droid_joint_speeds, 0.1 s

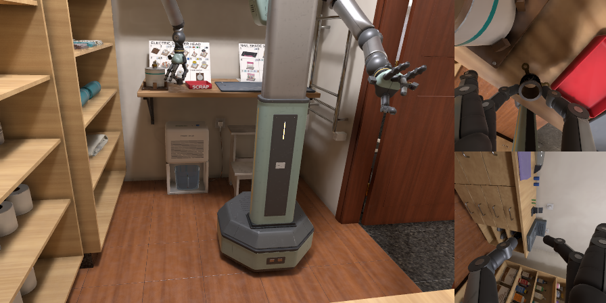R joints -42 24 -126 63 -4 -14 -58, -695 -149 1045, -92 25 -30, -32 -6 95, 44, tips 0 -31 145, 23 102 129, 0 30 147, -23 102 129. L joints 86 69 -120 92 -55 -3 -119, 439 482 930, 0 0 -100, 63 -78 1, 32, tips 0 26 145, 23 -89 140, 0 -24 146, -23 -89 140. Torso joints 914. Base. Camera -1508 470 1220, 92 -14 -37, -14 -99 4

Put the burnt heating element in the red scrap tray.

[-0.01, -0.01, 0.00, -0.01, 0.00, 0.00, 0.00, 0.65, 0.000, 0.000, 0.000, 0.000, 0.000, 0.000, 0.000, 0.000, 0.000, 0.000, 0.000, 0.000, 0.07, -0.38, 0.23, 0.01, -0.26, 0.02, 0.61, 0.86, 0.000, 0.000, 0.000, 0.000, -0.013, -0.011, 0.000, 0.000, 0.000, 0.000, 0.017, 0.004, -0.001, 0.000, 0.000, 0.00]
